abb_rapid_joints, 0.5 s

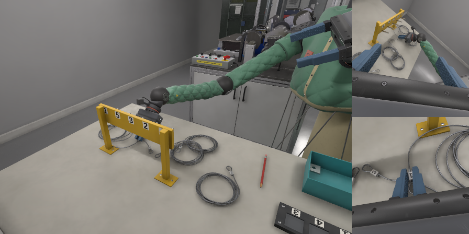R joints 57 -5 -48 58 -130 54 -15, 1003 294 16, 42 64 -64, 83 -55 0, 10. L joints -1 62 46 136 86 -75 -149, 540 491 415, 84 -37 -39, -25 -91 32, 110. Torso joints 592. Camera 846 990 512, 0 -87 -50, -100 1 -1
T_ROB_R: MoveAbsJ [57.5,-4.9,-48.0,58.1,-130.3,53.8,-15.5], vmax, fine, tool0;
T_ROB_R: g_MoveTo 10.2;
T_ROB_L: MoveAbsJ [-1.0,62.2,46.3,136.4,86.5,-74.5,-149.5], vmax, fine, tool0;
T_ROB_L: g_MoveTo 110.0;
Set_torso [591.8];

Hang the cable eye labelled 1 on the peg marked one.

T_ROB_R: MoveAbsJ [59.7,-8.0,-48.1,51.9,-129.3,51.9,-17.5], vmax, fine, tool0;
T_ROB_R: g_MoveTo 0.2;
